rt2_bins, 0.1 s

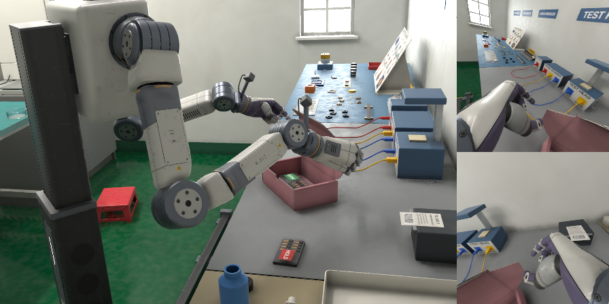R 532 -337 154, 64 42 -64, 55 -84 0, 22, tips 15 21 124, 15 72 125, 7 44 75, -10 40 66, -21 39 60. L 602 9 160, 44 -64 -63, -85 -52 -7, 21, tips 15 -22 125, 15 -72 125, 7 -43 74, -10 -40 66, -21 -39 59. Base. Camera -353 -1232 657, 48 81 -35, 85 -53 -6

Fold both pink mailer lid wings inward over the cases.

0 128 128 128 128 128 128 196 128 128 128 128 128 128 128 128 128 128 128 128 128 128 128 129 128 128 127 128 129 199 128 128 128 128 128 128 128 128 128 128 128 128 128 128 128 128 128 128
